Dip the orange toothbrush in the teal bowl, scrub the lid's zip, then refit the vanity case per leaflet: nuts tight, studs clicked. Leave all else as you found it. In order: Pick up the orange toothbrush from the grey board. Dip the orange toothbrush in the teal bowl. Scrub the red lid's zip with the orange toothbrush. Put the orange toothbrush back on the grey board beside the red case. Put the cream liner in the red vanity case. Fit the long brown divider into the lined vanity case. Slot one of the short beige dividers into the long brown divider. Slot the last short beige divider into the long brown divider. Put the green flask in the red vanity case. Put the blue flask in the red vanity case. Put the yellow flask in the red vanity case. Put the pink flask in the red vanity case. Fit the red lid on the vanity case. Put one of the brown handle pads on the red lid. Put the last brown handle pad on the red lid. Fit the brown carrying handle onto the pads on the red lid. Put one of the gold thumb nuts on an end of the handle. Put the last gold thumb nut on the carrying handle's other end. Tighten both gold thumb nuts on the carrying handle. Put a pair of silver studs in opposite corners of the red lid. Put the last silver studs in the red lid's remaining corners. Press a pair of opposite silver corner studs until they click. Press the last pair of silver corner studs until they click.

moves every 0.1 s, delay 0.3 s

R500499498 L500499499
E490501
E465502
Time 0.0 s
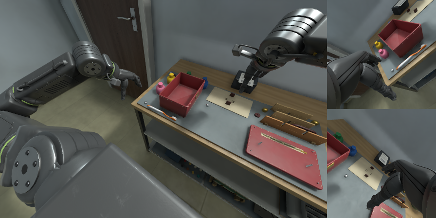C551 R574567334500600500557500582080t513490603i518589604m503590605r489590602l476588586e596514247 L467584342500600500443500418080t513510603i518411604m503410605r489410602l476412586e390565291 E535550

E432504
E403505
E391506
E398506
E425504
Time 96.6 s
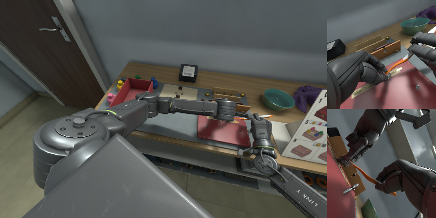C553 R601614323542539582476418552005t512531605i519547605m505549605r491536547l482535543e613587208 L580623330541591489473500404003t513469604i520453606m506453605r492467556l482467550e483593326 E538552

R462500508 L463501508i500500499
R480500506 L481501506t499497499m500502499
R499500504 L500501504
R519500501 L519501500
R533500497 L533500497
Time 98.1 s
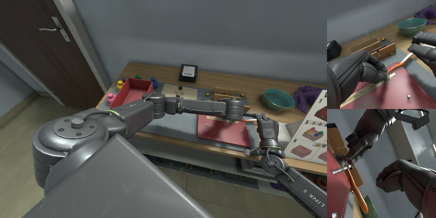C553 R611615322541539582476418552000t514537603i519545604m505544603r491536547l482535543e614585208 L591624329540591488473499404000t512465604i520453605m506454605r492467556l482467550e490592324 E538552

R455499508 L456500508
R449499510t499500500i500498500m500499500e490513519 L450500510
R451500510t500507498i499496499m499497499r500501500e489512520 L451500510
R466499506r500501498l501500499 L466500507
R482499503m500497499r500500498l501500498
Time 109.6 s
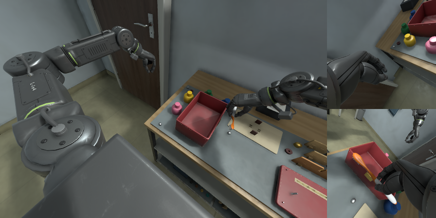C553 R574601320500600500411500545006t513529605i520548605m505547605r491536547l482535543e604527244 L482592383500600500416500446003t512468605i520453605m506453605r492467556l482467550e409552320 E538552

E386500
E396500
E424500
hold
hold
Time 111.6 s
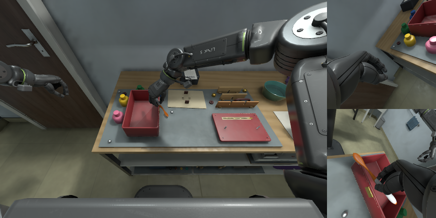C553 R494601333501599510413506451006t513529605i520548605m505547605r491536547l482535543e569525304 L392592340500600500466500406003t512468605i520453605m506453605r492467556l482467550e373552245 E500552

R481498470507477499500
R481499470507478499500
R481500471506478499500
R481503472506478499500
R481505473506478499500
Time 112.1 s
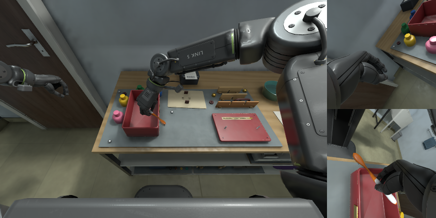C553 R486600321498598520434514426006t513529605i520548605m505547605r491536547l482535543e563523305 L392592340500600500466500406003t512468605i520453605m506453605r492467556l482467550e373552245 E500552

R482507474507478499500
R482508475507477499500
R482508476507477499500
R481508476506477499500e473507500
R481509476507478499500e475513502
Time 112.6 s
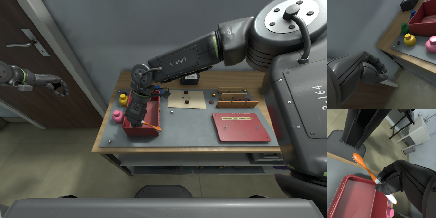C553 R477602310492596528462523411006t513529605i520548605m505547605r491536547l482535543e553522305 L392592340500600500466500406003t512468605i520453605m506453605r492467556l482467550e373552245 E500552

R482510476507478499500e477517503
R483512478506479499500e477519503
R487518484505484499500e480524504
R491526491503489500500e486531506
R496532497502494500500e493539508
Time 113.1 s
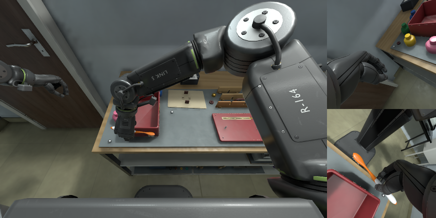C553 R469606301484593533493533406006t513529605i520548606m505547605r491536547l482535543e543525305 L392592340500600500466500406003t512468605i520453605m506453605r492467556l482467550e373552245 E500552

R499535502e500546509
R501535504e501545507
R501533504e503543505
R501523503
hold
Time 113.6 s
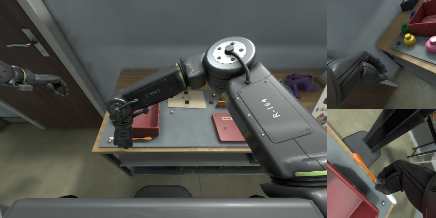C553 R465618298480592534506536407006t513529605i520548606m505547605r491536547l482535543e538539308 L392592340500600500466500406003t512468605i520453605m506453605r492467556l482467550e373552245 E500552

hold
hold
hold
R505503501500500502500e507508502
R509507502500499504500e517516503
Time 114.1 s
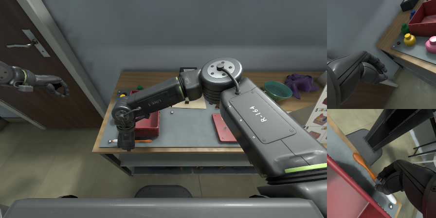C553 R465626300480592534506536407006t513529605i520548606m505547605r491536547l482535543e539550309 L392593340500600500466500406003t512468605i520453605m506453605r492467556l482467550e373552245 E500552

R512510503500499505500e519519503 Le500502501
R511511503500499504500e517515502
R507509502
R504509500t498511496i499495498
hold
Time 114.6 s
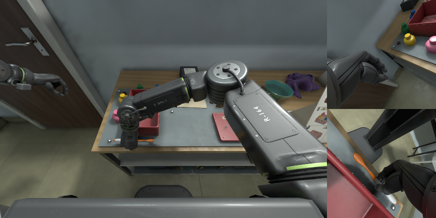C553 R468627301476591534505536407006t513529605i520548606m505547605r491536547l482535543e543553310 L392591340500600500466500406003t512468605i520453605m506453605r492467556l482467550e373552245 E500552

hold
hold
R501500499
hold
hold
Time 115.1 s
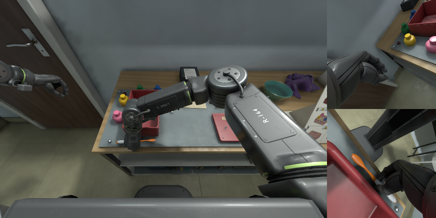C553 R469630301475591534505536407006t511528605i519547605m505547605r491536547l482535543e545556310 L392592340500600500466500406003t512468605i520453605m506453605r492467556l482467550e373552245 E500552

Rt500506498i500498499m500496498
R501499499t501500500i500499500m500499500
Rt500499500i500501500m500501500
Rt500499500i500502500m500502500
Rt499499500i500503500m500503500
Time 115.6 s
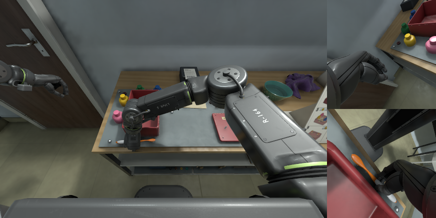C553 R469631301475591534505536407007t512528605i520547605m505547605r491536547l482535543e545556310 L392592340500600500466500406003t512468605i520453605m506453605r492467556l482467550e373552245 E500552

Rt499498500i500503500m500503500
Rt500496500i500505500m500505500r500499503l500499502
Rt501498500
Rm500503500r500498506l501498505
Rl500499503
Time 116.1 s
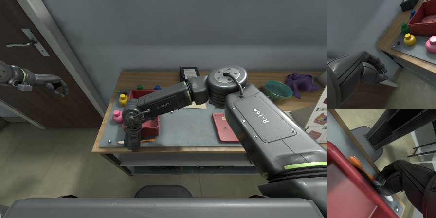C553 R469630301475591534505536407013t511525605i520550605m505551606r491536547l482535543e545556310 L392592340500600500466500406003t512468605i520453605m506453605r492467556l482467550e373552245 E500552

R501499499i500502501r500500503l500500503
Rr500500502l500500501
R501498499r500500502l500500501
Rl500500501
Ri501502500
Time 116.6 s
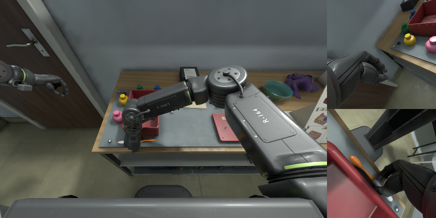C553 R469630301475591534505536407017t512524605i520553605m505554606r491534553l482533548e545556310 L392592340500600500466500406003t512468605i520453605m506453605r492467556l482467550e373552245 E500552

Rr500500501l501500501
R501499499i501500500
hold
hold
R501490496i499500500
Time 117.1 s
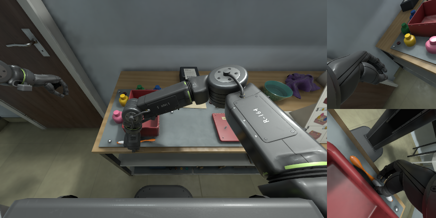C553 R469630301475591534505536407018t512524605i520555605m505554606r491534555l482533549e545556310 L392592340500600500466500406003t512468605i520453605m506453605r492467556l482467550e373552245 E500552

R501481494
R501469492
R501460492
R501451492
R501445492
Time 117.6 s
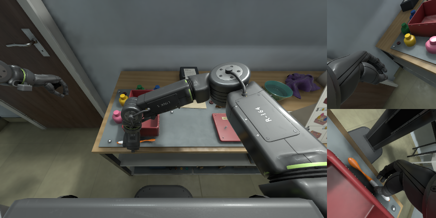C553 R469626300475591534505536407018t512524605i520555606m505554606r491534556l482533550e545554310 L392592340500600500466500406003t512468605i520453605m506453605r492467556l482467550e373552245 E500552

R500446492
R500453493
R501469495
R501484497
hold
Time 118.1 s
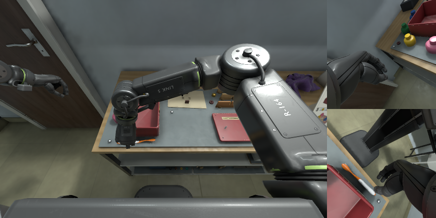C553 R469606297475590534505537407018t512524605i520555606m505554606r491534556l482533550e548543310 L392592340500600500466500406003t512468605i520453605m506453605r492467556l482467550e373552245 E500552

hold
hold
hold
R500499498499501502500
R496497496494504505500e505502501
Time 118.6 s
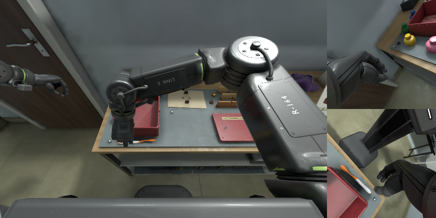C553 R469600296475591534505536407018t512524605i520555606m505554606r491534556l482533550e548539309 L392592340500600500466500406003t512468605i520453605m506453605r492467556l482467550e373552245 E500552

R491494494488509510500e508502501
R484489494480516515500e512502501
R477482498474523521500e517503501
R471472508469532526500e521504501
R467463526466542530500e527504500
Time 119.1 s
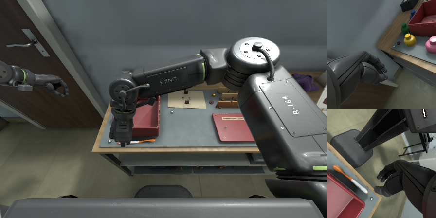C553 R467599295471591528497528404018t512524605i520555606m505554606r491534556l482533550e550539309 L392592340500600500466500406003t512468605i520453605m506453605r492467556l482467550e373552245 E500552

R469456552465553533500e532505499
R479454582465564533500e534506498
R498460612466573530500e536508497
R526474634467580525500
R559494644467585517500e540511493
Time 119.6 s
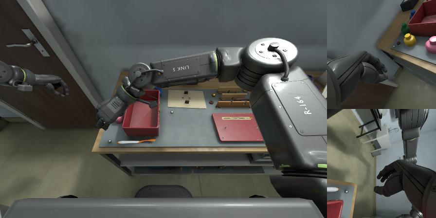C553 R453585304445583511445474421018t512524605i520555606m505554606r491534556l482533550e559539309 L392592340500600500466500406003t512468605i520453605m506453605r492467556l482467550e373552245 E500552

R591516638467586509500
R617538617465583501500e537508490
R631552587464578494500e533509490
R633559553464569490500
R624558524464559488500
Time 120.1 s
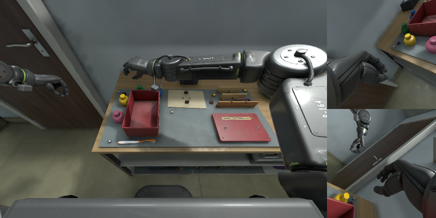C553 R471579360452579538427440532018t512524605i520555606m505554606r491534556l482533550e574542307 L392592340500600500466500406003t512468605i520453605m506453605r492467556l482467550e373552244 E500552

R607552501466549489500
R585541488471538490500
R562530483477527492500
R539518486484517494500
R520509491
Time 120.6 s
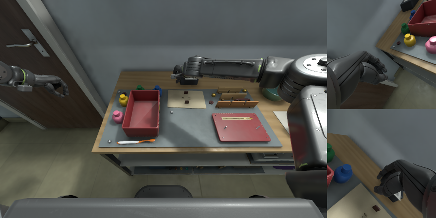C553 R522603377492598517486482597018t512524605i520555606m505554606r491534556l482533550e587545303 L392592339500600500466500406003t512468605i520453605m506453605r492467556l482467550e372552244 E500552

hold
hold
hold
hold
Rt500499500i501503500m500501500
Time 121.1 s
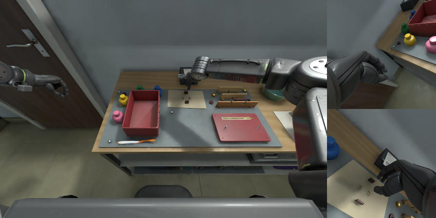C553 R535610373500600500505500600018t512524605i520555606m505554606r491534556l482533550e590545301 L391592339500600500466500406003t512468605i520453605m506453605r492467556l482467550e373552244 E500552

R501499499t500486502i501517500m500510501r500499504l500499501
Rt500466498i500535496m500529499r499508525l501498512
Rt499455490i499547487m499541493r497538541l497516534
Rt499458484i497536487m498542487r498571529l493552533
Rt500474485i498523487r499566511l491570511
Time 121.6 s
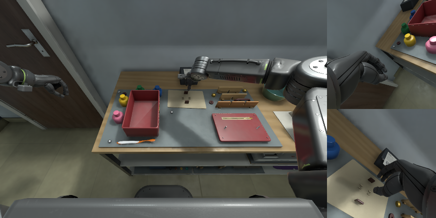C553 R535610373500600500505500600032t512517606i521564606m505560606r491533558l482533550e590545301 L392592339500600500466500406003t512468605i520453605m506453605r492467556l482467550e373552244 E500552

Rt501488491m499515491r500539494l494556491
Rm500508494r501515493l498526485
Rt501498498m500504497r500508495l501508492
R501504499t500506505i499493506m500494506r500496504l503496504
R501511499t500511508i499488509m500489509r500490508
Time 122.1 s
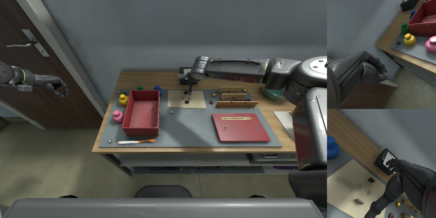C553 R535610373500600500505500600080t512470590i518609590m503607593r489604592l474599577e590545301 L392592339500600500466500406003t512468605i520453605m506453605r492467556l482467550e373552244 E500552

R501517499t500511508i500487509m500488509r500488509l501495505
R501520499t500508505i500493504m500494503r500495503l500495504
R501516499t500505503i500495503m500495503r500497502l500496503
R501510498i500499501m500499501
Rt500503501i500495502m500496501
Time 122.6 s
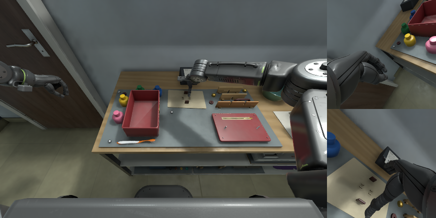C553 R535614373500600500505500600080t513479597i518598599m503599600r490598598l476597579e590547301 L392592340500600500466500406003t512468605i520453605m506453605r492467556l482467550e373552244 E500552

Rt500495497i500499501m500499501
R501500499500501500500t500499500
Rt500509503i500497501m500498501
Rt501527506i500488503m500493501
R501501499t500501500i500501500m500500499
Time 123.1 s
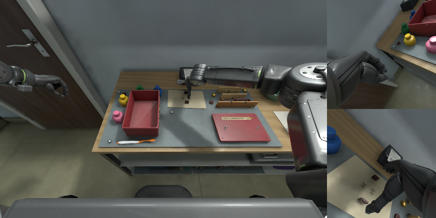C553 R536617372500600500505500600080t513481599i518594601m503595602r490596599l477591584e590549302 L392592339500600500466500406003t512468605i520453605m506453605r492467556l482467550e373552244 E500552

R500511499m500503500l499504497
R500522499
R500528498i500502499m500502500l499503498
R501527499
R501524499
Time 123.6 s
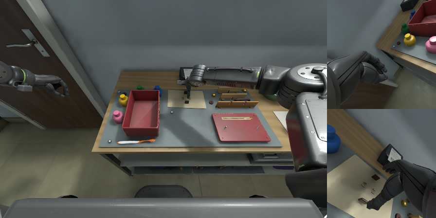C553 R535619373500600500506500600080t513487601i518594602m503595602r490596599l477592583e589550302 L392592340500600500466500406003t512468605i520453605m506453605r492467556l482467550e373552245 E500552

R501520499e496509501
R501512499
R500506499
hold
Rt500502502i500497502m500497502r500497502l500493505
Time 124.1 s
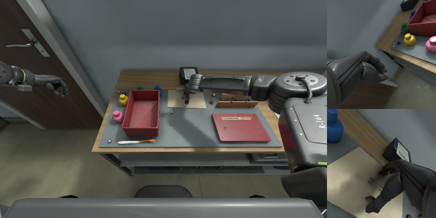C553 R535630372500600500505500600080t513484600i518595601m503596602r490596599l476594581e587556303 L392592339500600500466500406003t512468605i520453605m506453605r492467556l482467550e373552244 E500552

Rt500504503i500495503m500494503r500495503l501491506
Rt500505503i500494503r500495503
Rt500506502i500498501m500494502r500494502
Rt500503501m500495501r500494501l500497501
Rm500495500r500495500l500497501
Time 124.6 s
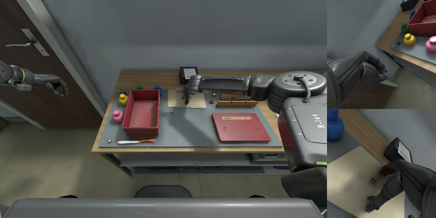C553 R535630372500600500506500600080t513485602i518593602m503592604r490593601l476588586e587556303 L392592339500600500466500406003t512468605i520453605m506453605r492467556l482467550e373552244 E500552

Ri500497501m500495500r500495500l499500500
Ri500496502m500501500l500503499
Rt500507502i500494502m500500501l500500501
Rt500510503i500494502m500499500
hold
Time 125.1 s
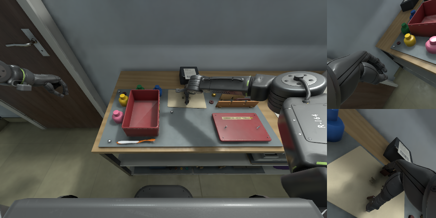C553 R535630373500600500506500600080t513486602i518593603m503586605r490585602l476584588e587556303 L392592339500600500466500406003t512468605i520453605m506453605r492467556l482467550e373552244 E500552

R501500499
Rt500507502
hold
hold
R501494499
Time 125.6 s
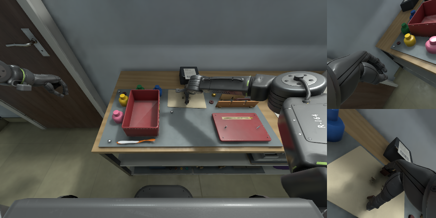C553 R535630372500600500506500600080t513488602i518591603m503587605r490584602l477583588e587556303 L392592340500600500466500406003t512468605i520453605m506453605r492467556l482467550e373552245 E500552

R501486499
R499473498501499500500
R497462497501497500500
R493451494501494500500t500508503i500493503m500494501r500498500l500499501e506474497
R490442493500491499500t500508502r500496500l500497501e505468496
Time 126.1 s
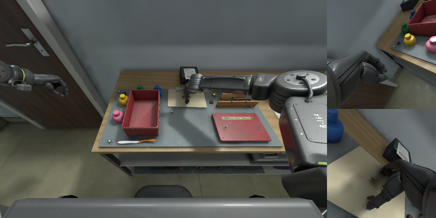C553 R535628372500600500505500600080t513488603i518591603m503587605r490584602l477583588e587555303 L392592339500600500466500406003t512468605i520453605m506453605r492467556l482467550e373552244 E500552

R484439490500487499500m500493500e503467496
R480442487501484499500i499496501m500495500e503470495
R476455484501481499500
R474471483501479499500
R473486483501477499500
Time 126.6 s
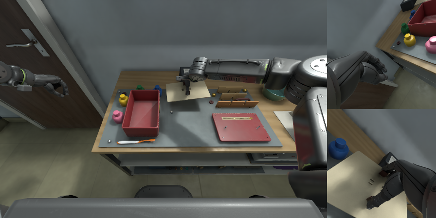C553 R531607370501600501494499600080t513490603i518589604m503585605r490580602l477578590e590544301 L391592339500600500466500406003t512468605i520453605m506453605r492467556l482467550e373552244 E500552

R472494483502477499500
R471497482502477499500
R472499482502477499500
R472499482502477499500
R472500482502477499500e492500504
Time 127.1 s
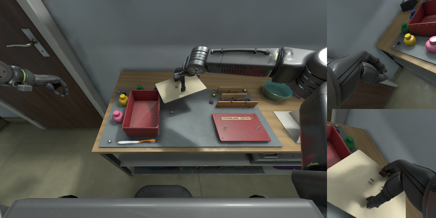C553 R519597363502600504463497593080t513490603i517588604m503586605r490580602l477578591e590539300 L392592340500600500466500406003t512468605i520453605m506453605r492467556l482467550e373552244 E500552

R472499482502477499500t498508502i500497501e489498505
R472499483502478500500e489499505
R472499483502478500500
R472500482502478500500
R473499482502477500500
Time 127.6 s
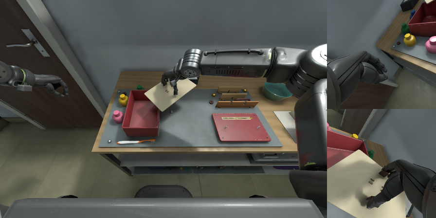C553 R507597356503600508434496575080t512490603i517588604m503586605r490580602l477578591e588539301 L392592339500600500466500406003t512468605i520453605m506453605r492467556l482467550e373552244 E500552

R473499482502477501500
R472499482502477501500
R472500482502477501500
R472500482502477501500t501508502e484507507
R473501483502478501500
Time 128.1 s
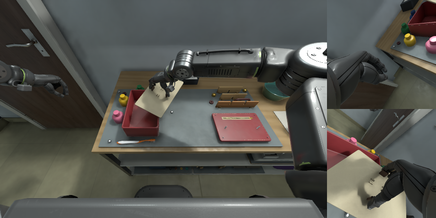C553 R495597349500599511413494549080t512490603i517589604m503586605r490580602l477578591e583539304 L392592340500600500466500406003t512468605i520453605m506453605r492467556l482467550e373552244 E500552

R472503483502478501500
R473505483502478501500
R476507484502480501500
R480508487502483501500
R488506491
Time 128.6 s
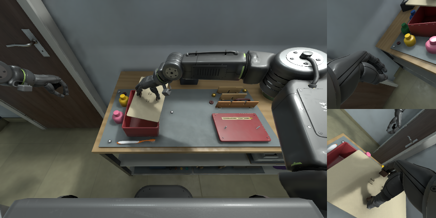C553 R482598343495599513402493518080t513490603i517589604m503586605r490580602l477578590e577543307 L392592340500600500466500406003t512468605i520453605m506453605r492467556l482467550e373552245 E500552

R495503495501495500500
hold
hold
R501499499500500501500
hold
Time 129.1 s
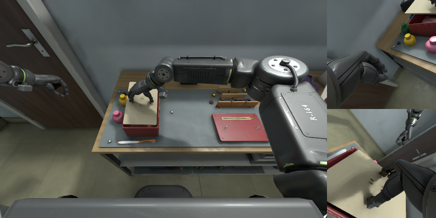C553 R476601339492599514400492499080t513490603i517589604m503586605r490580602l477579590e571549308 L392592339500600500466500406003t512468605i520453605m506453605r492467556l482467550e373552244 E500552

hold
R500499499496500501500t499507502
R499500499492500502500
R499503499492500503500
R501507499
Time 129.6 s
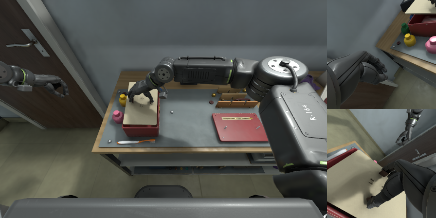C553 R476601339491599514400491499080t513490603i517589604m503586605r490580602l477579590e571549308 L392592339500600500466500406003t512468605i520453605m506453605r492467556l482467550e373552244 E500552

R503508498498500501500
R504509498
R503509498
R501511498500500498500e495502501
R499512496500500495500e491496502
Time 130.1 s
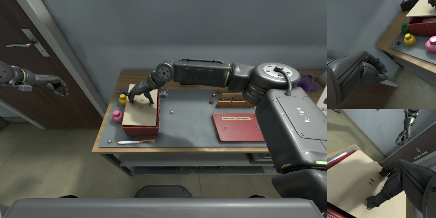C553 R476603338489599506401489500080t512489603i517589604m503586605r490580602l477579590e571553308 L392592339500600500466500406003t512468605i520453605m506453605r492467556l482467550e373552244 E500552

R498512495500500492500
R498514496500501493500
R499515498
R500519499497500498500
R501523501494500500500
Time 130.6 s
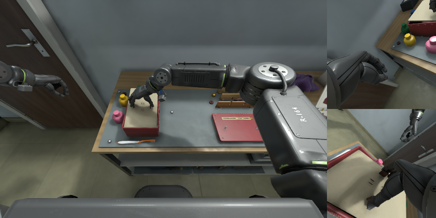C553 R475608337495600505400495500080t512489603i517589604m503586605r490580602l477579590e569553309 L392592339500600500466500406003t512468605i520453605m506453605r492467556l482467550e373552244 E500552

R500526502491500500500
R500527501491500500500
R500526501493500500500
R501524501495500500500
R501522500497500500500
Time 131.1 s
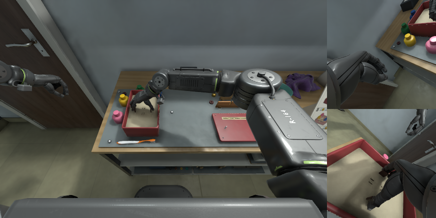C553 R475617338498600498400498501080t512489603i517588604m503586605r490580602l477579590e566558309 L392592339500600500466500406003t512468605i520453605m506453605r492467556l482467550e373552244 E500552

R501518499e494510499
R501512499
hold
hold
hold
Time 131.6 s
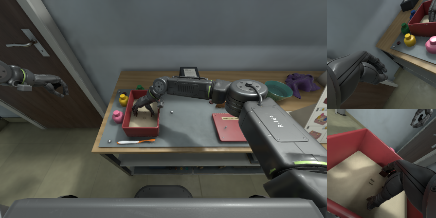C553 R475627338498600491400498501080t512489603i517588604m503586605r490580602l477579590e563566308 L392592339500600500466500406003t512468605i520453605m506453605r492467556l482467550e373552244 E500552

hold
Rt500504501i500499500m500497500l500501500
Rt499500500i500499500m499500500l500501500
Rt500499499i500501499m500501500r500501500
Rt500498499i500502499m500502500r500502500l500501499
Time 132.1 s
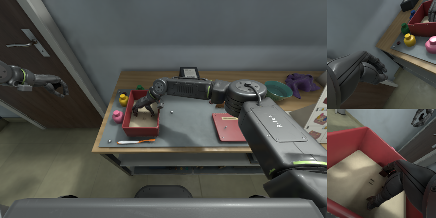C553 R475628338498600492400498501080t512489603i517588604m503586605r490580602l477579590e562566309 L392592340500600500466500406003t512468605i520453605m506453605r492467556l482467550e373552245 E500552

R501500499t500498498i500503498m500503500r500503500l500502499
Rt500497498i500503498m500503500r500504500l500504498
Rt500499499i500502499m500506498r500507500l499507497
Rr500511498l499510495
Ri500501500l500508496
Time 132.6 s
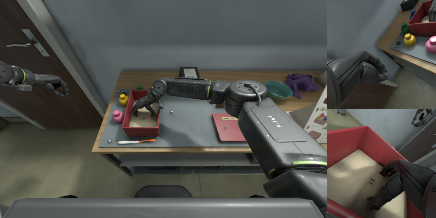C553 R475628338498600492400498501080t512486601i518590603m503588605r490582602l477579590e562566308 L392592340500600500466500406003t512468605i520453605m506453605r492467556l482467550e373552244 E500552

Rm501501499
Rt501500500i500501500l500503498
Rl499503498
R501497499
R501493499
